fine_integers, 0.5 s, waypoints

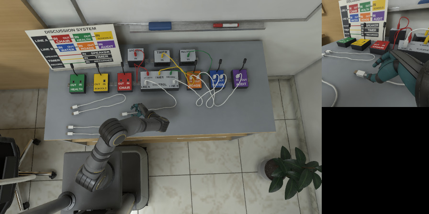R 383 -162 44, -6 74 -67, 100 7 0, 15, tips 13 20 105, 13 59 106, 5 37 62. Base. Camera 113 -289 1280, 23 -2 -97, -4 -100 2
38343,-16242,4398,-16499,-17788,-7369,1474,1290,2028,10456,1295,5861,10561,537,3664,6189,0,0,0

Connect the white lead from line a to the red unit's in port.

37961,-12369,926,-16287,-17881,-7223,1491,1301,2025,10452,1290,5831,10558,523,3641,6191,2,6,0
